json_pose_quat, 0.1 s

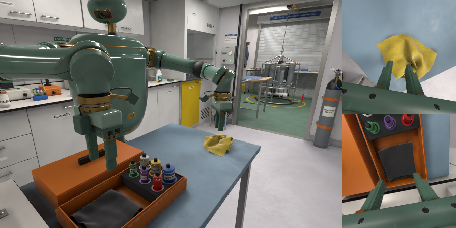R 494 -385 167, -1 0 -100, 100 -2 -1, 60. L 552 138 103, -1 0 -100, -69 72 1, 26. Base. Camera 853 -594 391, -58 76 -29, 79 61 0
{"right": {"position": [0.494, -0.385, 0.167], "rotation": [0.001, -0.713, -0.701, 0.003], "gripper": 0.060}, "left": {"position": [0.552, 0.138, 0.103], "rotation": [0.004, 0.373, -0.928, -0.002], "gripper": 0.026}, "base": [0.000, 0.000, 0.000]}

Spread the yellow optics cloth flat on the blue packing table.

{"right": {"position": [0.493, -0.385, 0.167], "rotation": [0.000, -0.714, -0.701, 0.004]}, "left": {"position": [0.564, 0.124, 0.091], "rotation": [0.001, 0.222, -0.975, 0.001]}}
